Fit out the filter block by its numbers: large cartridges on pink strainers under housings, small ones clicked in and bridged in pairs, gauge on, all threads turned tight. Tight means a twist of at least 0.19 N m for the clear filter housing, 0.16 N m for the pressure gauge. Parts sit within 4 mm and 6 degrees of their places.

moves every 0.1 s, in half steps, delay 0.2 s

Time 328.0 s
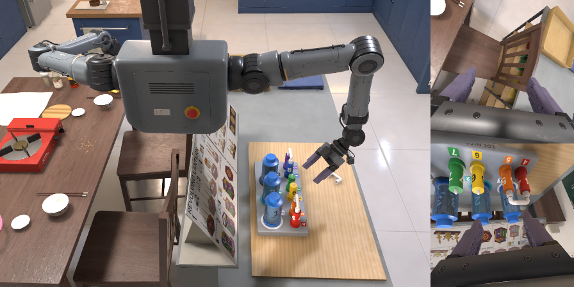C540 R583769520432570477532500405073e609644522 L391745680524583551592464514094e334673584

R538526542464544473515
R541528543458554467500
R543530546457562466500
R544530548459566465500
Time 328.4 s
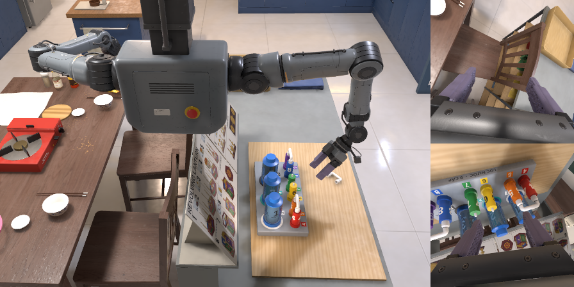C540 R591775529438575479503475403073e609649522 L391745680524583551592464515094e334673584

R544530548460568464500
R544530548461568465500
R544530548464570466500
R544530548469572465500
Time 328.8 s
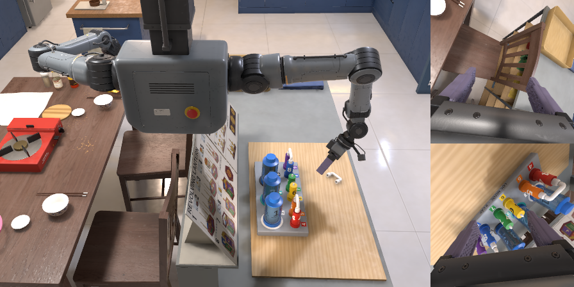C540 R601781539450584482449454427088e610654523 L391745680524583551592464515094e334673584

R545528545470574467500
R546528547472576468500
R545528549475578468500
R544528548481578470500
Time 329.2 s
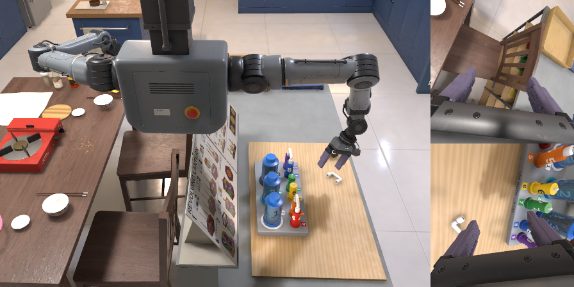C540 R611788549463591485411460478088e611660525 L391745680524583551592464515094e334673584

R543530546483580470500
R538538542485580472500
R535546537487578473500
R525552524491570475500
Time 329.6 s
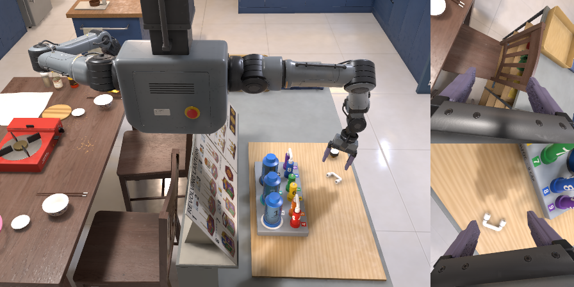C540 R621794560476597489410482539088e611666528 L391745680524583551592464515094e334673584

R516554514494560480500
R507552507497538488500
R502546503500518493500
R500526500501508497500
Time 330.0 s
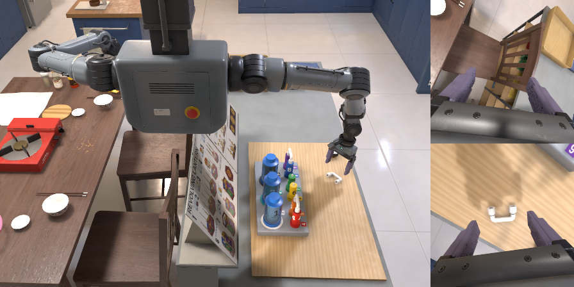C540 R626806565488599492437499578088e610675532 L391745680524583551592464515094e334673584

hold
hold
R500500500
R499504498
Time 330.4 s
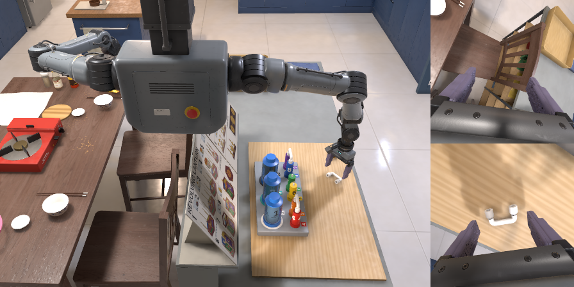C540 R626811565489599492442500581088e609680534 L391745680524583551592464515094e334673584

R498522497498500501500
R498540497498500504500
R495544496
R498538497
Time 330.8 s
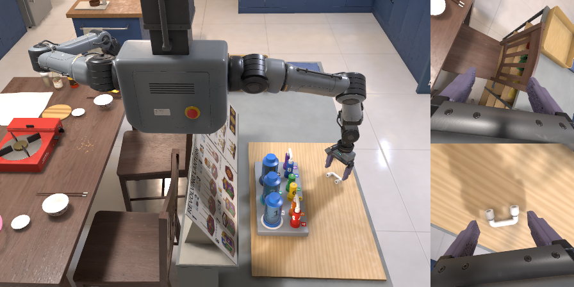C540 R626814564488599492442500581088e608682534 L391745680524583551592464515094e334673584

R499522498
hold
hold
R501500502500500500478
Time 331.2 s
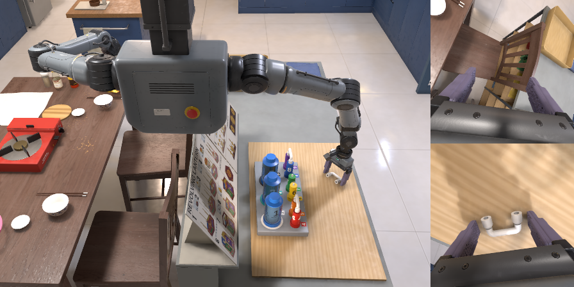C540 R625820564487599491442500581088e606689537 L391745680524583551592464515094e334673584

hold
R500502500
hold
hold
hold
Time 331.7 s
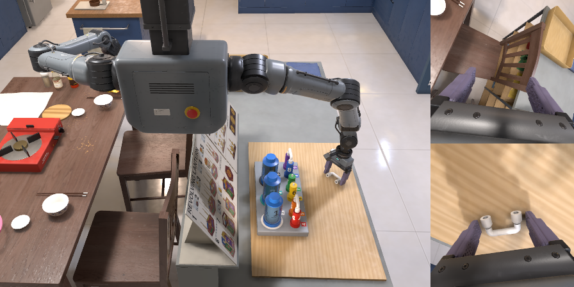C540 R625821564487599491442500581076e606689537 L391745680524583551592464515094e334673584

hold
R500500500500500500496
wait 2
R500472500
R497444499499496503500
R491436496502484511500
R474444493507470522500
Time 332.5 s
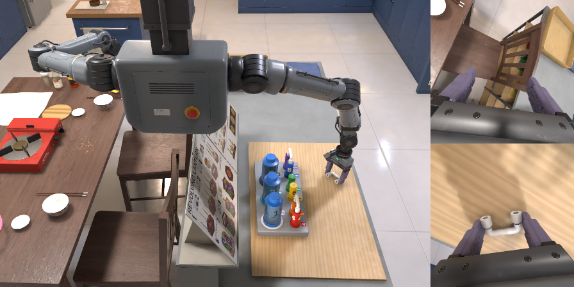C540 R625818564487599491442500581069e607687536 L391745680524583551592464515094e334673584

R458452489512458530500
R447458484516448537500
R438466477521444541500
R432472475526444541500
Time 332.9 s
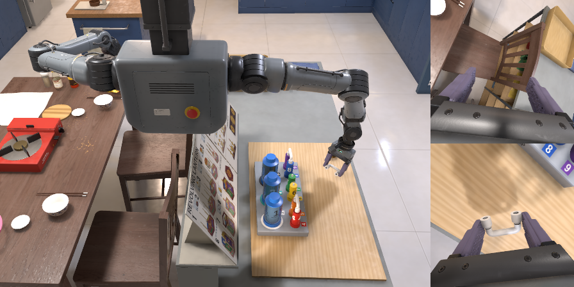C540 R620806563476597492427487567069e609677532 L391745680524583551592464515094e334673584

R430474471530446540500
R431474473533448541500
R432474472537450540500
R435472472542452540500
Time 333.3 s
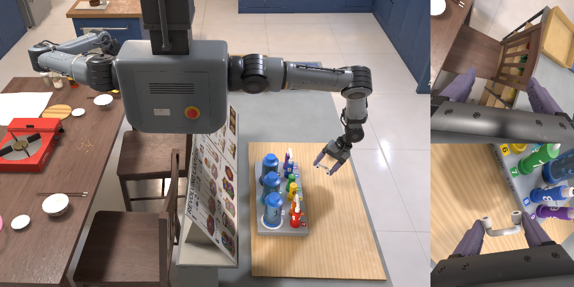C540 R605799557450587494416453527069e610673530 L391745680524583551592464515094e334673584

R440470472546456539500
R442468473549460540500
R447466472551464539500
R450466473554466537500
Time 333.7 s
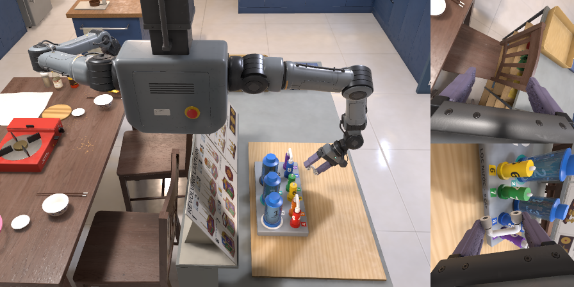C540 R591793551428569496433429479069e610673529 L391745680524583551592464515094e334673584

R455464474556470536500
R458464475559474536500
R461462472561478537500
R464462473563480536500
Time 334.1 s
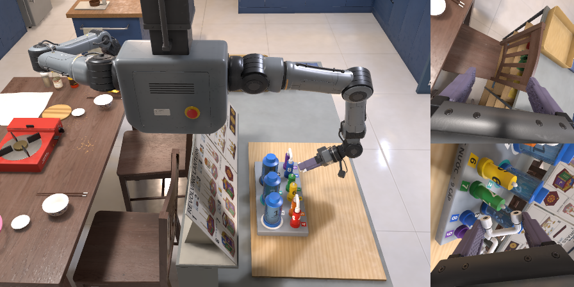C540 R580785545412547499464432436069e610675528 L391745680524583551592464515094e334673584

R471468473565486535500
R475478476564490533500
R484500479557494530500e489548512
R496524486547498525500
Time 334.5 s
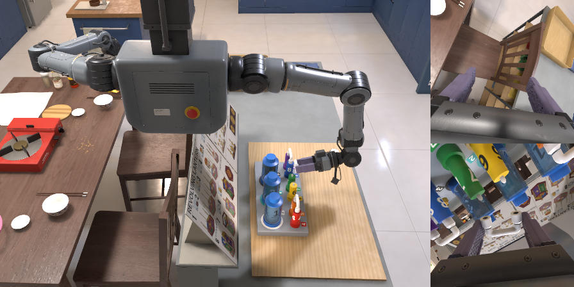C540 R572777539402521502490464407069e609679530 L391745680524583551592464515094e334673584

R500540488531500516500
R501544494516500506500
R500528500507500503500
hold
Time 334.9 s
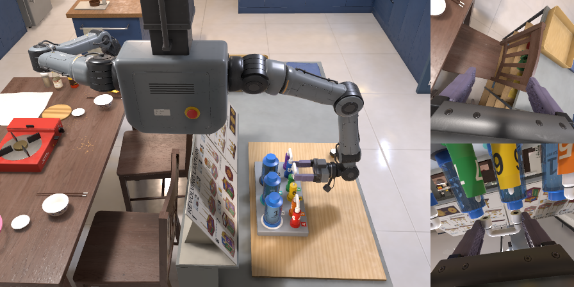C540 R571781536400502504496498400069e605692532 L391745680524583551592464515094e334673584

hold
R502500499
hold
R501506502
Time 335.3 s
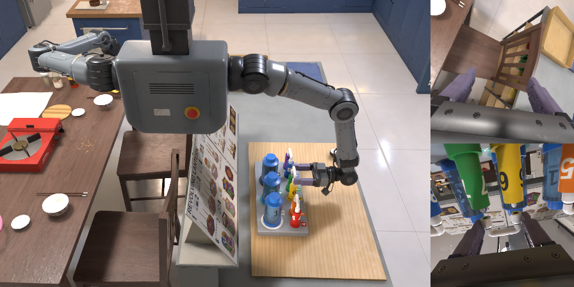C540 R571784536400500504496501400069e603697532 L391745680524583551592464515094e334673584

R502514503497498499500
R499520503
R498520501
R499512498
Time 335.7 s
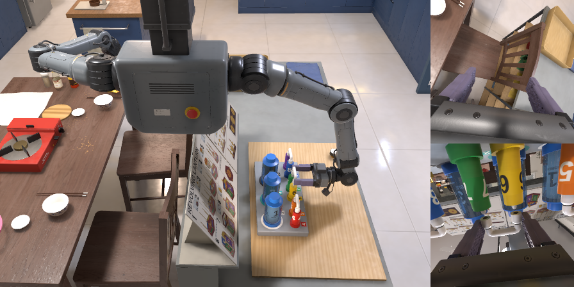C540 R571786536400500503497500400069e603699533 L391745680524583551592464515094e334673584

hold
hold
hold
hold
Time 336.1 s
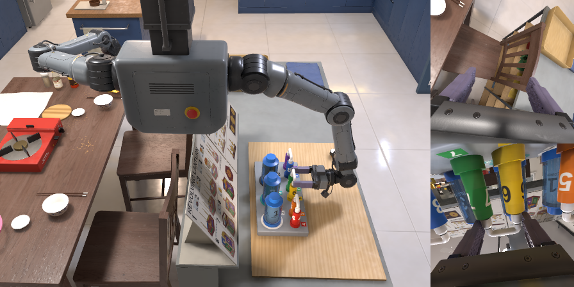C540 R571789536400500503497499400069e601702533 L391745680524583551592464515094e334673584

R502500499500500500490
hold
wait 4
R502504499
R502512499
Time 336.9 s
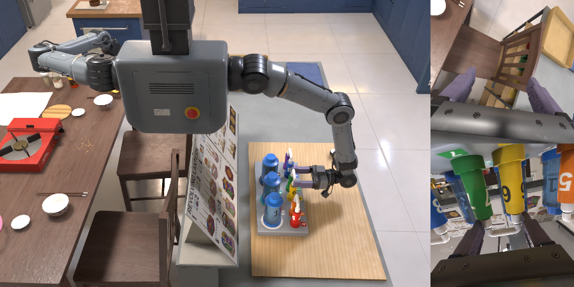C540 R571789536400500503497499400069e601702533 L391745680524583551592464515094e334673584

R500516500
R502518499
R500520500
R502520499
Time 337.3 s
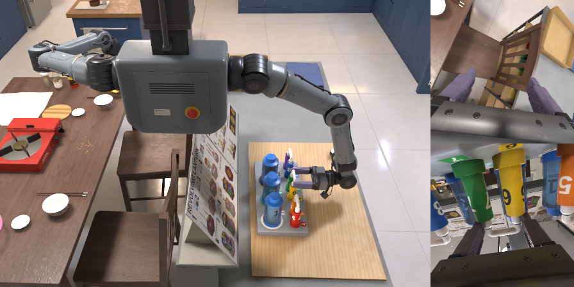C540 R571790536400498503497499400069e600704533 L391745680524583551592464515094e334673584

R502514499
R502506499
R502500499
R503496501
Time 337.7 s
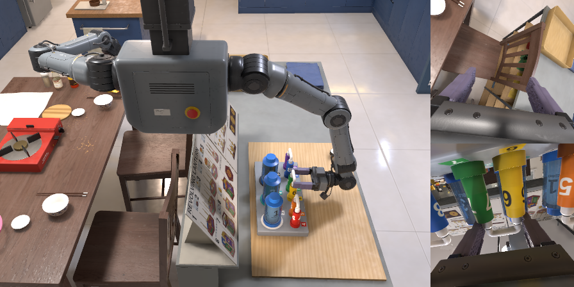C540 R571790536400497503497499400069e599706534 L391745680524583551592464515094e334673584

R503494501
hold
hold
hold
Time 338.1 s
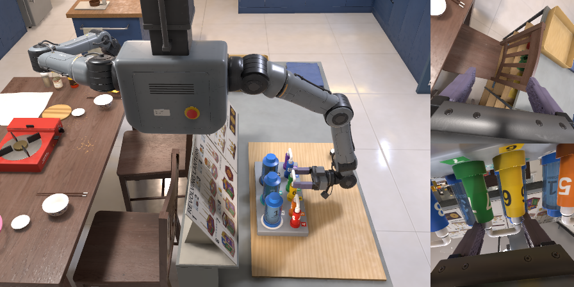C540 R571790536400501503497499400069e601703533 L391745680524583551592464515094e334673584

R503494501499500503511
hold
hold
hold
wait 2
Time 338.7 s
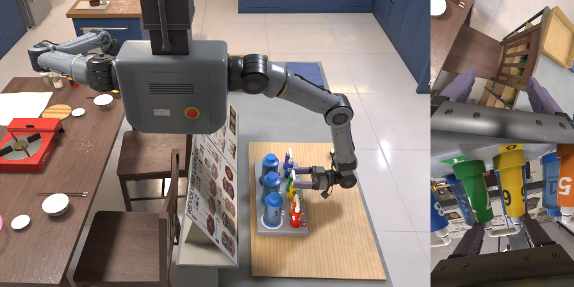C540 R571789536400500503497499400077e601703533 L391745680524583551592464515094e334673584

hold
hold
hold
R509474499
R519446500
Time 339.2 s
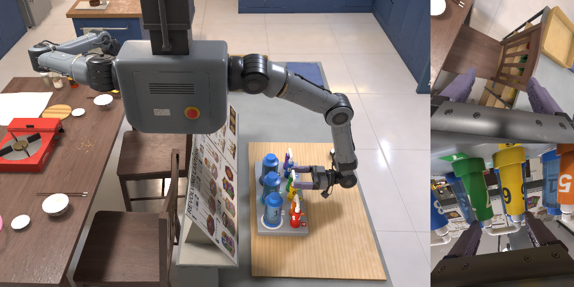C540 R571789536400500503497499400080e601703533 L391745680524583551592464515094e334673584

R538422507
R549414521499500498477
R562442549495500496500
R569480575487500491500
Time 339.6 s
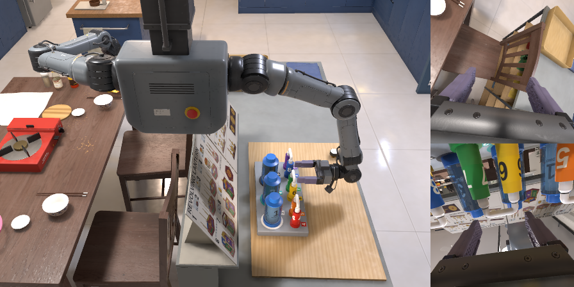C540 R575779537400500503497499400080e605692533 L391745680524583551592464515094e334673584

R568508589478502483500
R569522594471504476500
R567530590461506468500
R563532588455510462500
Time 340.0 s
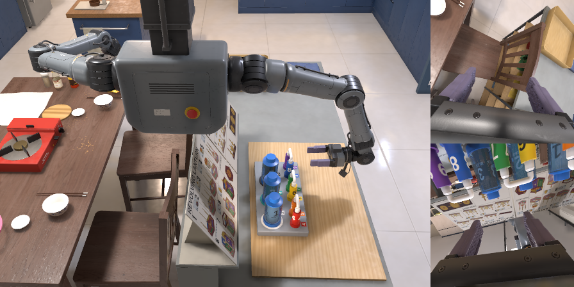C540 R589772551400508503496490401069e607686536 L391745680524583551592464515094e334673584

R556530578453514459500
R552526567453518459500
R548524557455522460500e497476540
R545522552457524458500
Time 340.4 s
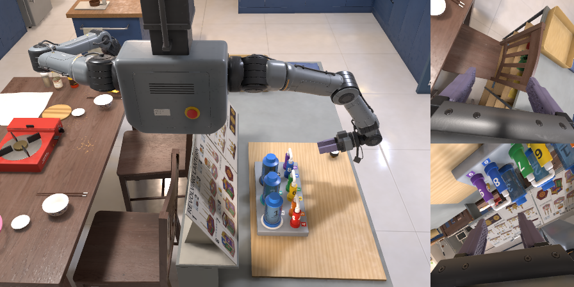C540 R603779570406535503483461410057e605687546 L391745680524583551592464515094e334673584

R541522550460528459500
R541520545463530460500
R538518542463534460500
R537516543465536460500
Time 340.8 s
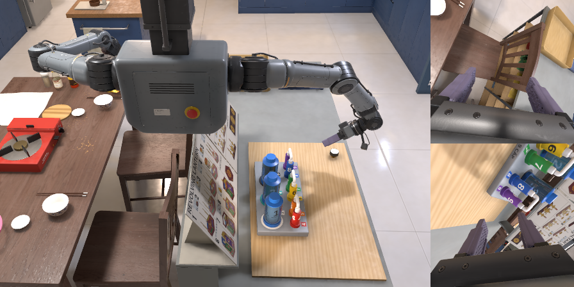C540 R613783582422563503452444432057e605682553 L391745680524583551592464515094e334673584

R536516539470538460500
R535516537473540458500
R535518532476542458500
R534522531480544458500
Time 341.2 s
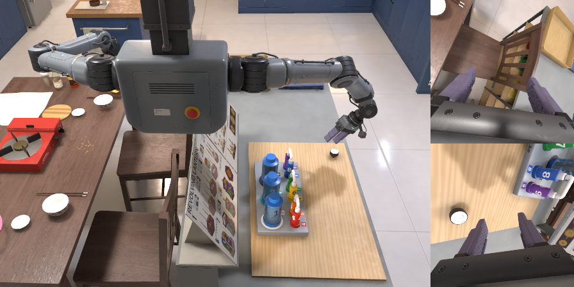C540 R622787591446584502421450464057e605678555 L391745680524583551592464515094e334673584

R533526529485546457500
R530532526488546458500
R525540520491542463500
R517544515495536470500
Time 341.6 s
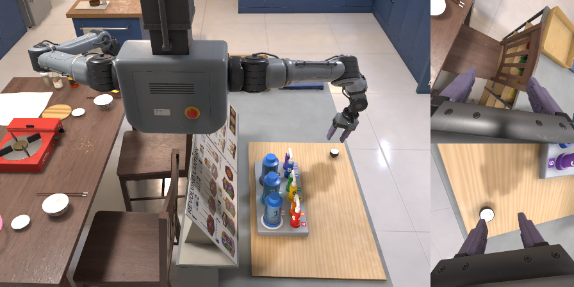C540 R629792598475597501403475501057e606676553 L391745680524583551592464515094e334673584

R513546509498526478500
R507542503499514487500
R503526501
hold
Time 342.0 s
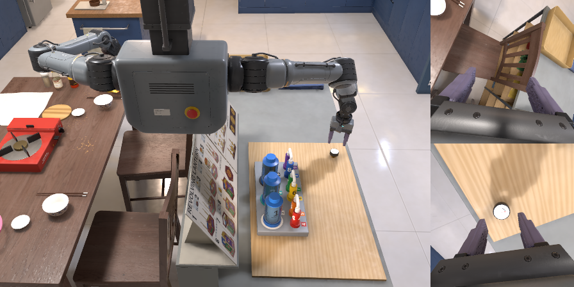C540 R633801601498600500404498528057e605680555 L391745680524583551592464515094e334673584

hold
hold
R499522498
R497542499
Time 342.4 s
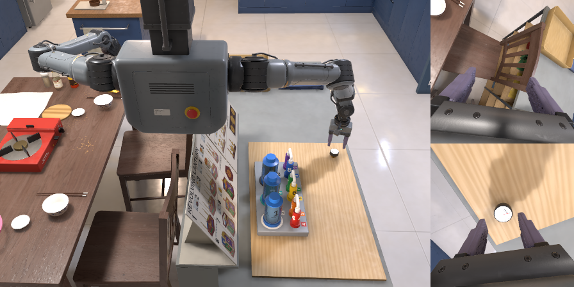C540 R634804601500600499405500530057e604682557 L391745680524583551592464515094e334673584

R496548500
R498538501
R502522499502500499500
hold
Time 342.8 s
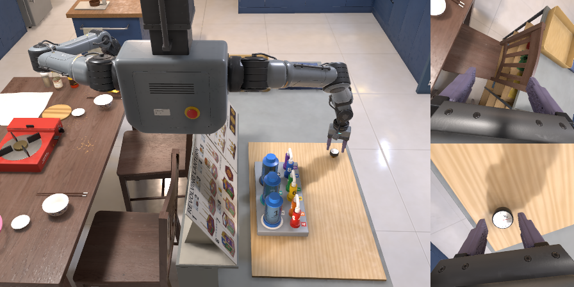C540 R633812601500600499404500530057e601687560 L391745680524583551592464515094e334673584

hold
R501500502500500500476
hold
hold
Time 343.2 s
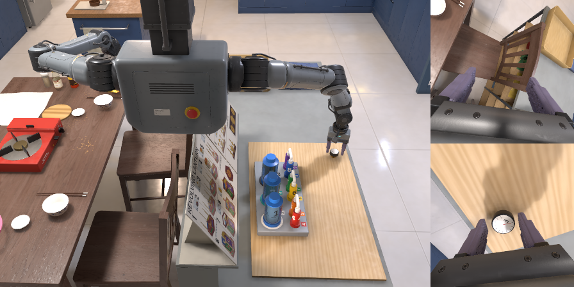C540 R633814601500600500404500530057e600689561 L391745680524583551592464515094e334673584

hold
hold
hold
R500502500500500500492
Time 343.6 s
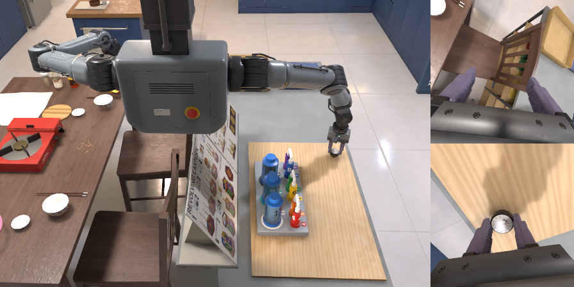C540 R633814601500600500404500530039e600689561 L391745680524583551592464515094e334673584

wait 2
R500474500
R502444499500498500500
R509416499500484500500
R511400498500468500500
R508394497498446501500
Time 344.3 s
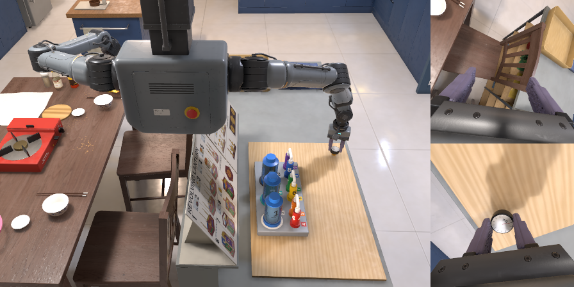C540 R633809601501600500404501529039e603685558 L391745680524583551592464515094e334673584

R503392493498426501500
R494392487498414501500
R479402478498410501500
R443438470500408500500
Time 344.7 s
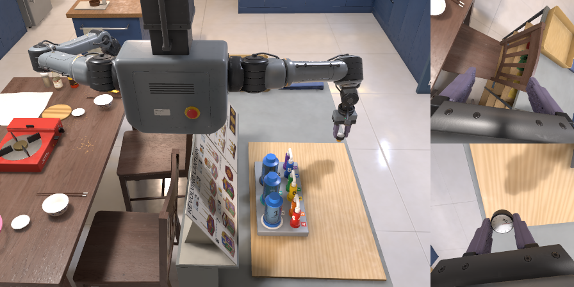C540 R635786601501600500400501490039e608671547 L391745680524583551592464514094e334673584

R409478461500406500500
R390498461498406501500
R388500465498408501500
R388500469499408503500
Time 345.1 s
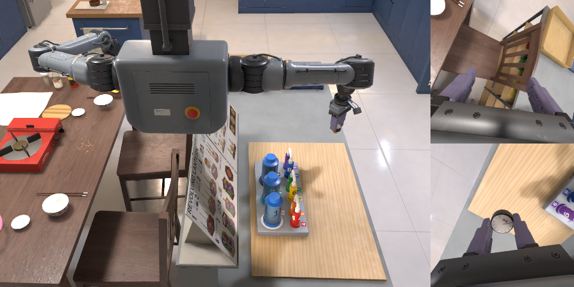C540 R623772594501600500430501428039e611666531 L391745680524583551592464514094e334673584

R387502467501408502500
R386502470500408500500
R386500473500410500500
R386500477498408501500
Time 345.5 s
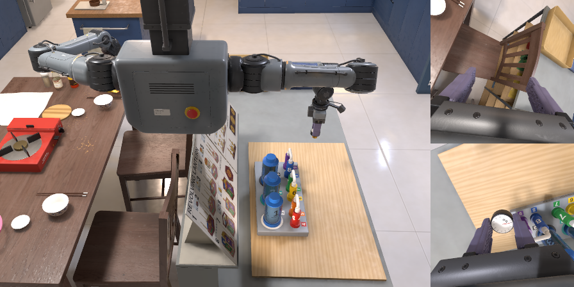C540 R599772587500600500493500400039e611665524 L391745680524583551592464515094e334673584

R386502477498408501500
R387508482500408500500
R391520481500410500500e495518579
R406546486500412500500e488522593
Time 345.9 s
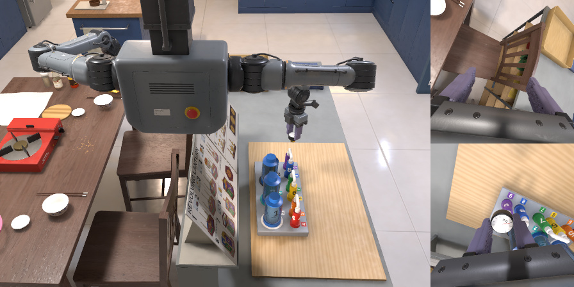C540 R573772581501600500560500420039e611666529 L391745680524583551592464515094e334673584

R429570493501418502500e479528594
R452586492498436501500
R472586497500456500500
R487572499501476502500
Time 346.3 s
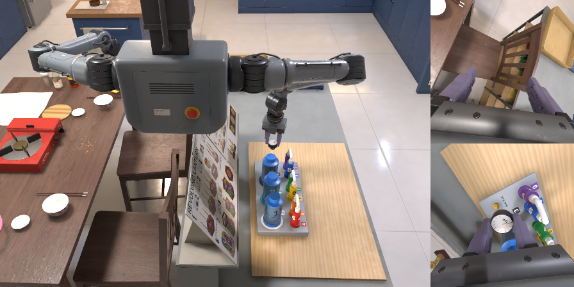C540 R553782578501600501597500474039e608671549 L391745680524583551592464515094e334673584

R494552499501490502500e489532509
R500526500e495522496
hold
hold
